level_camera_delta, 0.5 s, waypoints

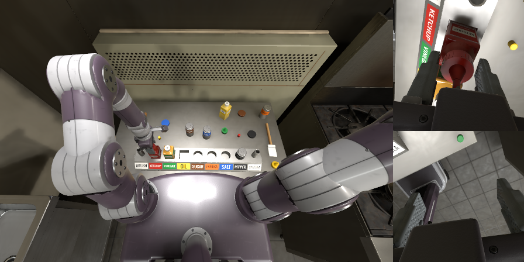R 457 618 156, 0 100 0, 97 0 -26, 94. L -220 688 304, 0 100 -2, -9 2 100, 48. Base. Head 0 60. Camera 1691, 0 87 50, 100 0 0

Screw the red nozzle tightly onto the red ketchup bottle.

R500500500 L500500500500375502500
